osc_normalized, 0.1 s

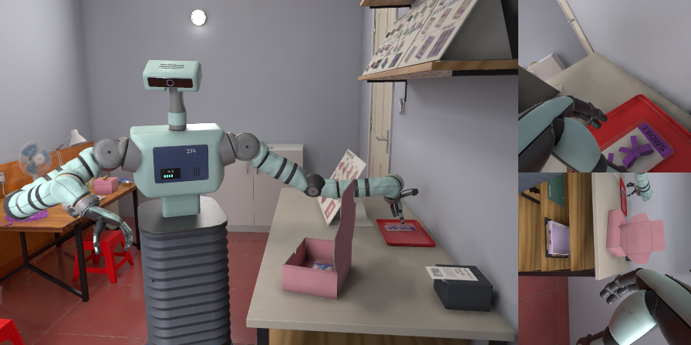R 464 -225 173, 54 2 -84, -3 100 0, 56, tips 13 5 105, 18 73 105, 4 74 105. L 177 849 51, 6 30 -95, 94 -35 -5, 70, tips 13 3 105, 18 -80 106, 3 -80 106. Base. Camera 1534 -150 573, -94 28 -20, 29 96 -2

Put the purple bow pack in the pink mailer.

[0.000, 0.000, 0.000, 0.000, 0.000, 0.000, -0.39, 0.000, 0.000, 0.000, 0.000, 0.000, 0.000, 0.000, 0.000, 0.000, 0.000, -0.006, -0.024, 0.000, 0.000, 0.000, -0.70, 0.000, -0.019, 0.000, 0.000, 0.017, 0.001, 0.000, 0.009, -0.002, 0.000, 0.000, 0.000]
